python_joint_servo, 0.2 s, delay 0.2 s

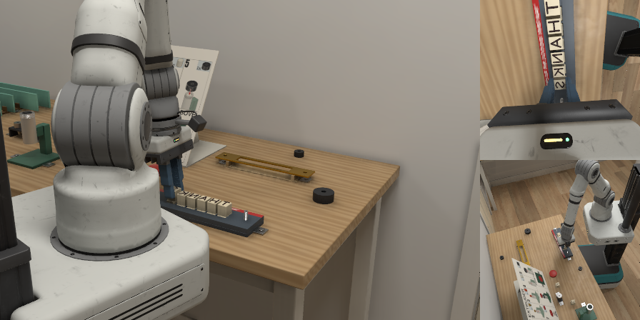R joints -41 30 136 -23 19 137, 342 207 42, 4 -13 -99, -97 -26 0, 21. Torso joints 515. Base. Camera -341 -649 513, 67 66 -35, 70 -71 2
arm.servo_j([-0.712, 0.524, 2.368, -0.394, 0.332, 2.398])
arm.gripper.move(0.021)
torso.move(0.515)
base.move(0.000, 0.000, 0.000)

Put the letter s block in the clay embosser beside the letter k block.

arm.servo_j([-0.712, 0.538, 2.366, -0.409, 0.320, 2.412])
arm.gripper.move(0.000)
